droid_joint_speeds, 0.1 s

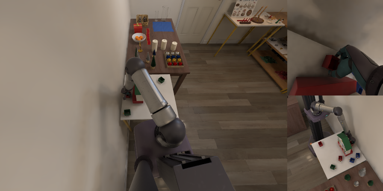R joints -20 73 3 84 -33 -6 -12, 563 215 34, 11 -32 -94, 50 84 -22, 34, tips 15 12 125, 15 77 126, 7 44 74, -10 40 65, -21 39 59. Torso joints 806. Base. Camera 8 143 935, 49 -9 -87, -19 -98 0

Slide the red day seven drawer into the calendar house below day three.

[0.01, -0.01, 0.01, 0.00, -0.01, 0.02, 0.00, 0.83, 0.000, 0.025, -0.005, 0.005, -0.027, -0.010, 0.000, 0.000, 0.000, 0.000, 0.000, 0.000, 0.000, 0.000, 0.000, 0.000, 0.000, 0.000, 0.00]
